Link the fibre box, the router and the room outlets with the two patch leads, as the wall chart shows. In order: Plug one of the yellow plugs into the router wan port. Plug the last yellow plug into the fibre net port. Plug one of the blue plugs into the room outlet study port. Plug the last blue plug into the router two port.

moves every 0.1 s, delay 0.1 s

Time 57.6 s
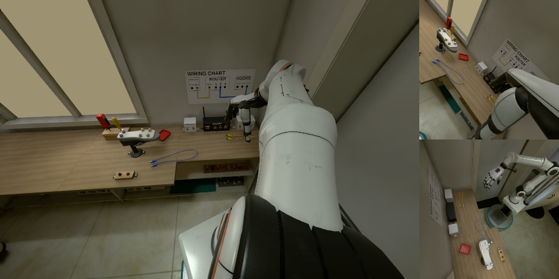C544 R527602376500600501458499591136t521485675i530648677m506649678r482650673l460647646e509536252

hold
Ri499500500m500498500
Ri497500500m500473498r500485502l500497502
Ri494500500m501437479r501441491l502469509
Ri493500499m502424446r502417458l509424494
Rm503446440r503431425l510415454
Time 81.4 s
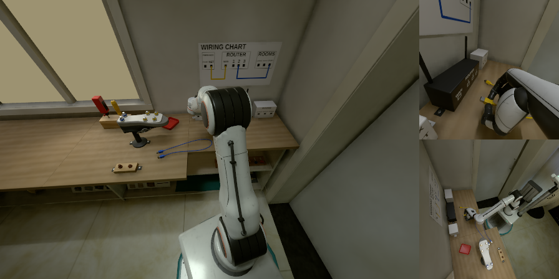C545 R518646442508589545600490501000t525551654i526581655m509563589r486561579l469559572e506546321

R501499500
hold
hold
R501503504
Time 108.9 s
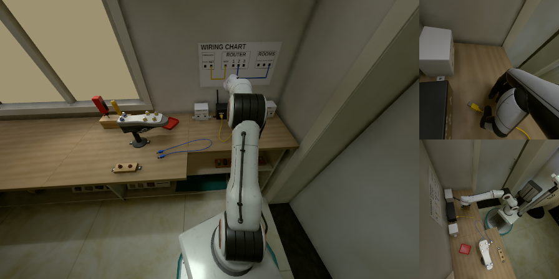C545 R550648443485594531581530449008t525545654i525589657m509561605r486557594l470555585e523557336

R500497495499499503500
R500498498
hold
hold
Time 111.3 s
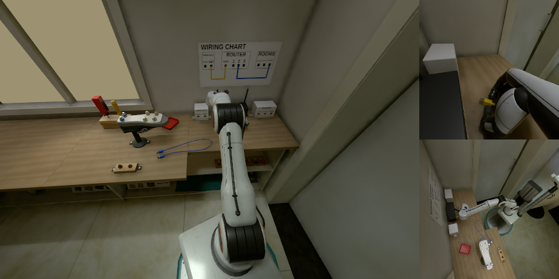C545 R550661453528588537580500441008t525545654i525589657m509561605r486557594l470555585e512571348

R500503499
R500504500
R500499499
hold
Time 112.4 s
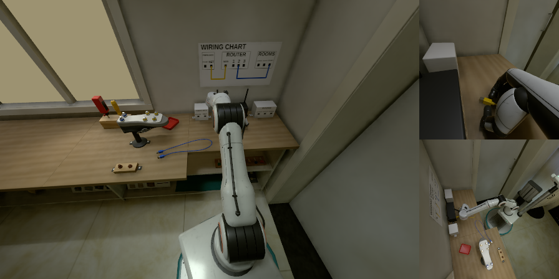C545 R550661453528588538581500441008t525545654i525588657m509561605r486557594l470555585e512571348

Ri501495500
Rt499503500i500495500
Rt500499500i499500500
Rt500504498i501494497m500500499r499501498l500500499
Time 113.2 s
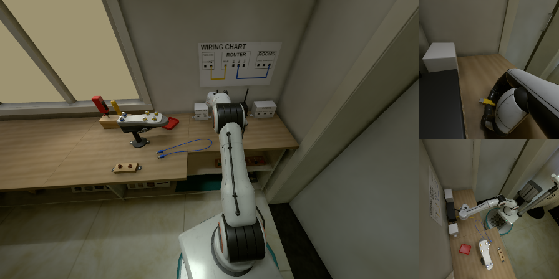C545 R550661453528588537581500441000t525549654i526580655m509561600r486557590l470555581e512571348

Rm500500496r500500496l501501496
Rt501510496i502491496m500500496r500501496
Rt501512495i502489495m500500496r500501496l500501497
Rt501514494i502488494m500500496r499501496l500501497
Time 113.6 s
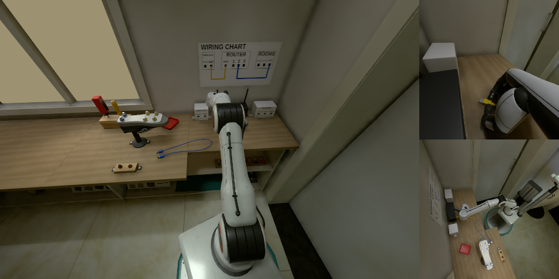C545 R550661453528588538581500441000t524549654i526580656m509561596r486557586l470557577e512571348

R500499499t502516493i503486493m500501496r499501496l500501497
Rt502518492i503484492l500501498
R500496499m500502498r500502498l500501498
R501492499t501514494i501488494m500502498r500502498l500501498
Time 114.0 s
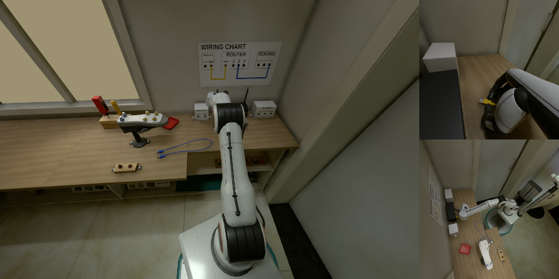C545 R550661452528588538581500441000t524550655i527580656m509562591r486558581l470558573e512571348

R501484500t501510496i501491496m500502498l500501498
R500478500i502491496r499502499l500501499
R500482499
R500492499m500499500
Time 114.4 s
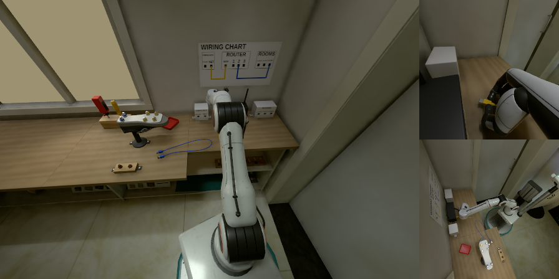C545 R550654453528588538581500441001t524550655i526580657m509565588r486560579l469560571e512569346

Rl501500501
hold
R500498499
R498494497501500500500
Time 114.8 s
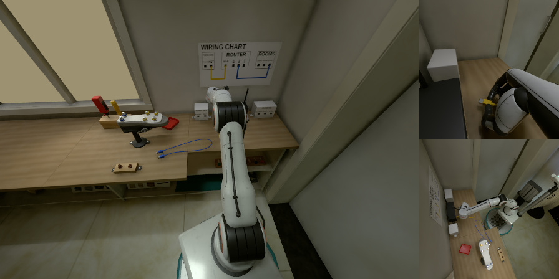C545 R550654453528588537581500441001t524550655i526580657m509564588r485561579l469560572e512569346

R495487495
R487476489505497499500
R479468483510493498500
R469467478514489498500t502511495i502489495m500500501
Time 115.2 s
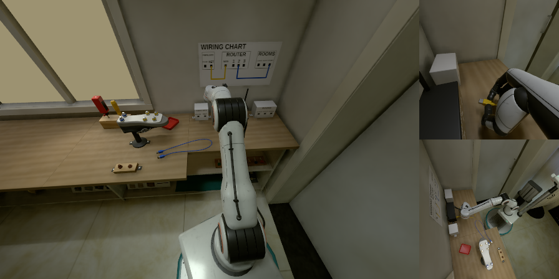C545 R544645449527584546584503445001t524550655i526580657m509564588r485561579l469560572e510558337

R460472477514487497500t502514494i502487494
R452481478510485497500t502516493i502486493
R448490481504484498500t502518492i502484491
R447498486499484498500t503519491i503482490
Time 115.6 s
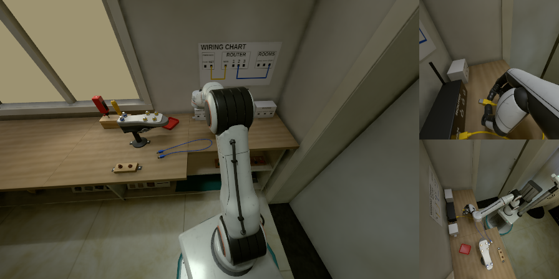C545 R525636441518575564594506466001t524550655i526580657m509564589r485561579l469560572e506545319

R447503490495485498500t503521490i504481489
R447508495490486498500
R450512499486487497500
R459515503487489498500
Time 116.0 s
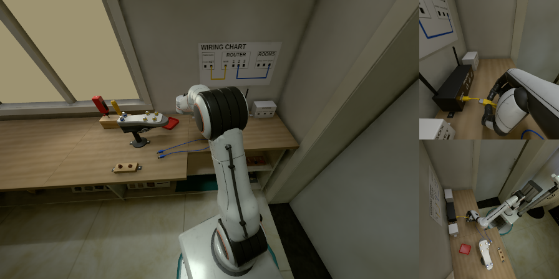C545 R504638438509581558599500483001t524550655i526580657m509564589r485561579l469560572e502544317

R467516505490492499500
R478512504494496500500
R486507502
R494503501t503520490
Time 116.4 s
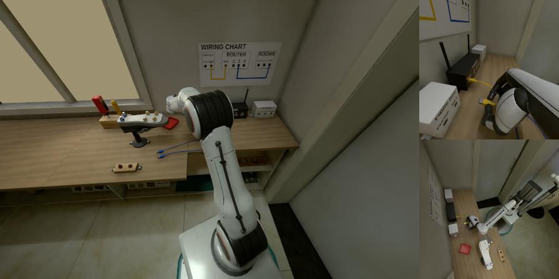C545 R491645440507587548600496493001t524550655i526580657m509564589r485561579l469560572e496550322

Rt503518491i503483491m500500499
Rt502513494i502487494r500501499l500500499
Rt502510496i502491496m500501499
hold
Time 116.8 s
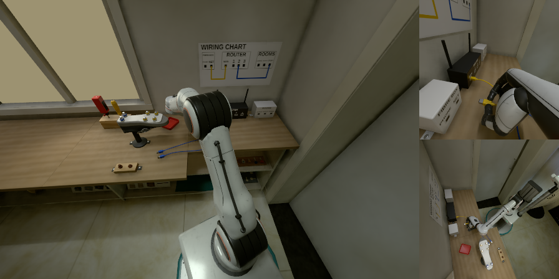C545 R490645440506587548600497493001t524550655i526580657m509564588r486561579l468560571e495550323

Rl501500501
hold
R502499500
hold
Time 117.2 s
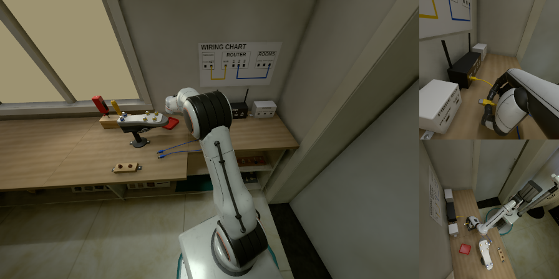C545 R490645440506587548600497493001t524550655i527580657m509565588r486562579l469560572e495550323

hold
hold
R500504501
R501510503
R502519506500500501500
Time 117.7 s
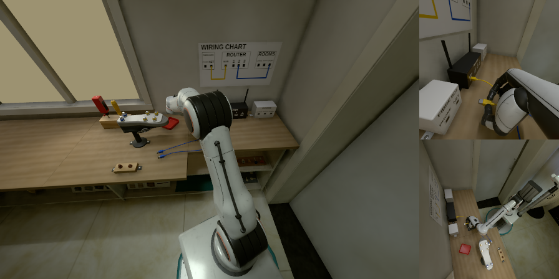C545 R490646440506587548600497493001t524550655i527580657m509565588r486562579l469560572e495551323

R503525508499499502500
R503525508499499502500t502511495i501489495m500499501
R502521506500500502500t502513494i501488494
R501515504t502515493i502486492
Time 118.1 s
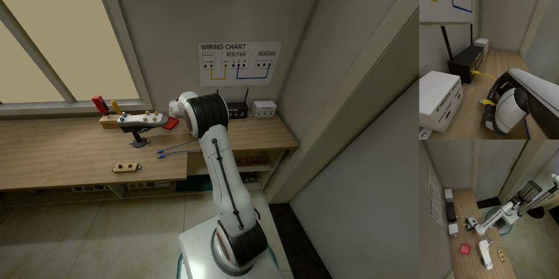C545 R491657444504588547600499494001t524550655i527580657m509564589r486562579l469560572e494556329

R501508502t503517492i503484491
R501503501i503485492
Rt502512495i501489495m500501499l500500499
Rt502510495i500491495
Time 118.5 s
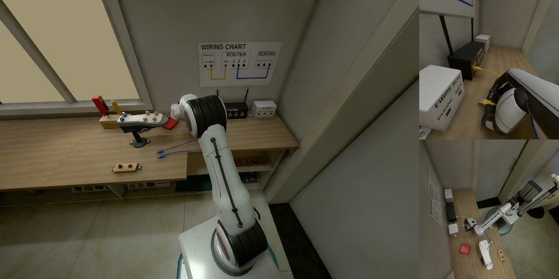C545 R491661445503588547600500494001t524550655i528580657m509564589r486562579l469560572e494557331

Rl501500500
hold
Rm500499501l501499501
Rt501508497i501494497m500498504r500499502l501498503
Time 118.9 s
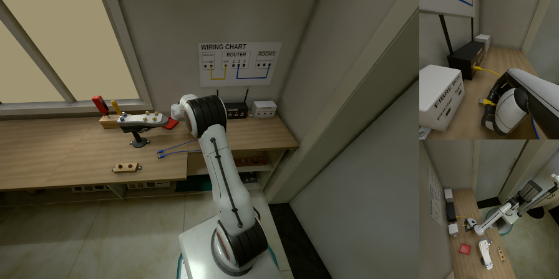C545 R491661445503588547600500494001t524550655i526580657m509565588r486562579l469560571e494557330

R501499498499499500500t501504499i500499499m500499508r500497509l501498504
R501499498500499500500t500501500i499503500m500499513r500498509l501497510
R500500499m499501510r500497511l501498506
R499501500501500500500t501500499i500502499m500500503r500498509
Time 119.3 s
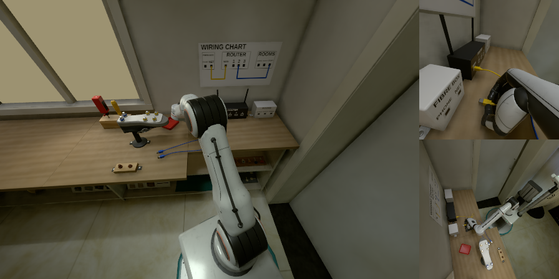C545 R491661445503588547600500495002t524550655i525584657m509563601r486558589l469556580e494556330

R499501501502500500500t501500499i500500499m500500503r500498507l500500502
R499501501r500500504
R499501501501500500500l500500502
Rm500500502l501500502
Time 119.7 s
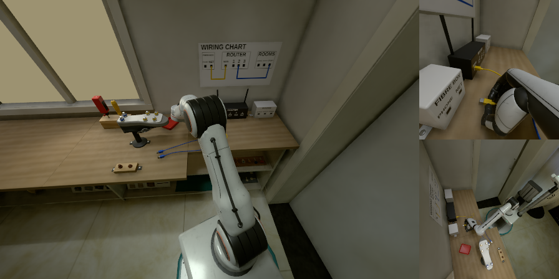C545 R490661445503587549600500495002t525550654i525585657m509562603r486557596l469556582e493557330

R500501500t500501500i500498499r500500498
Rt500503499i500496498m500500498r500500496l501500499
Rt500505498i501494497m500500495r500500496l501501496
Rt500506498r500500496
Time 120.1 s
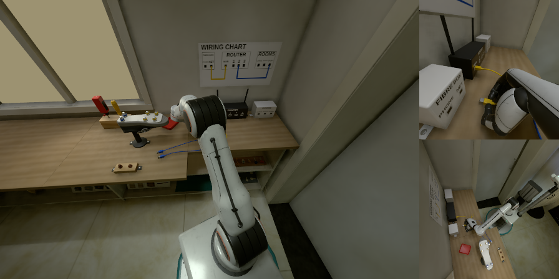C545 R490661446503587549600500495001t525551653i526583656m509562602r486557593l470556582e493557331

Ri501495498m500500495r500500496l501501496
Rt501507498i501493497m500500496r500500496l500501497
Rt502513495i503487494m500500496r500500496l500501497
Rt502517492i503484491m500500496r500501496l500501497
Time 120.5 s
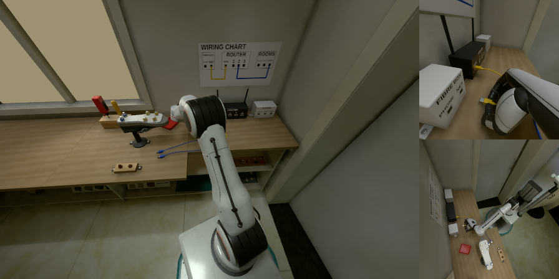C545 R490661446503587549600500495000t525551653i526583656m509562596r486557588l470558577e493557331

Rt502518492i503483491m500500496r500501496l500501497
R501499500m500500496r500501496l500501497
R501496500m500501496r500501496l500501497
R501491500r500501496
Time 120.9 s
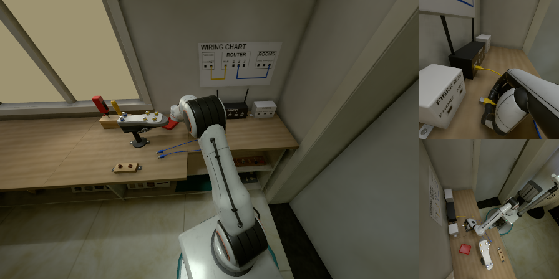C545 R490661446503587549600500495000t525552654i526583656m509563591r486558583l469559573e493557330

R501482499t501514493i502486493m500502498
R501478499t501509496i502490496m500501498r499501497l500501499
R501485499t501508497i502492497r499502498
hold
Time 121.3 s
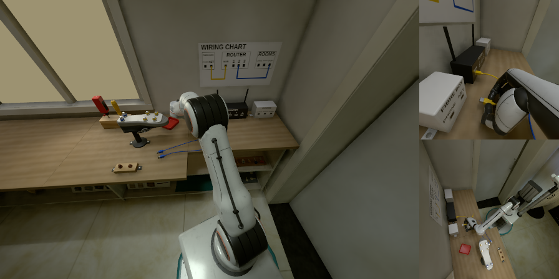C545 R490654446503587549600500495000t525552654i526583656m509564588r486559580l469560572e494555328

Rt501509496i502491496r500502499l501499500
Ri501492496m500500501
R500499501t501508497r500501500
R498498505500501500500
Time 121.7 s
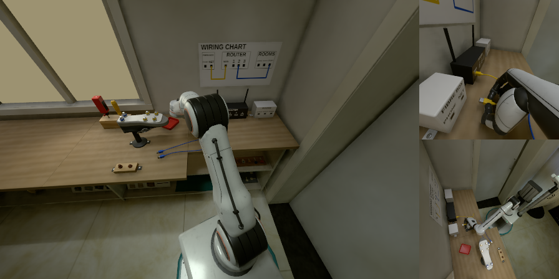C545 R490654446503587549600500495000t525552654i526583656m509564588r486561579l469560572e494554328

R497498510
R496498516500502499500
R496498519500502499500
R498499515
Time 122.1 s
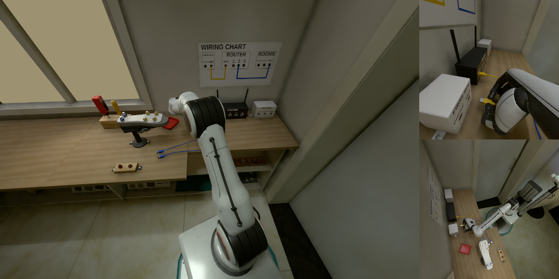C545 R489654452505587548600499492000t525552654i526583656m509564589r486561579l469559572e492560333

R500499509t501510495i502490495
R500498504t501512494i502488494l500500501
R500498501t501508496i501492496
hold
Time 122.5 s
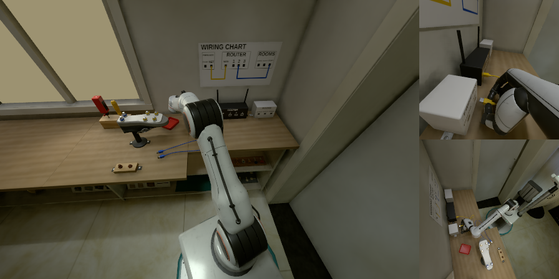C545 R488654455505587548600499492000t525552654i526583656m509564589r486561579l469559572e492562335

hold
R501499500499500500500
R501497503495500500500
R501496506491499499500
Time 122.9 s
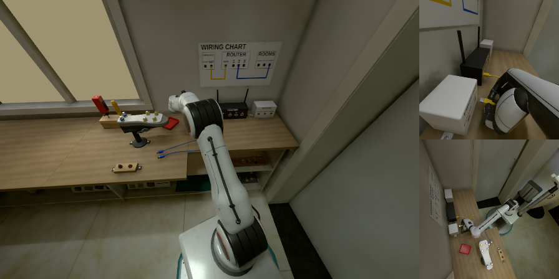C545 R488653455505589546600498492001t525552654i526583656m509564589r486561579l469559572e492563336

R500497506491499499500
R500498504493500500500t501509496i502491496
R501498503
R501499504
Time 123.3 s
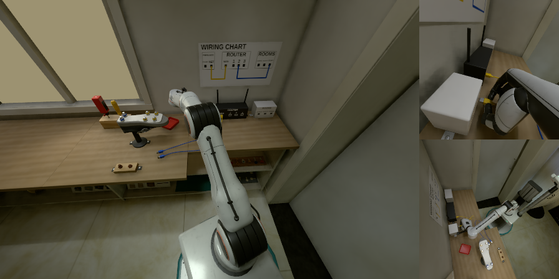C545 R488653457506593537600497493000t525552654i526583656m509564589r486561579l469559572e491567340

R500500504t501508497
R500499504
R500498504
R500499504t501509496
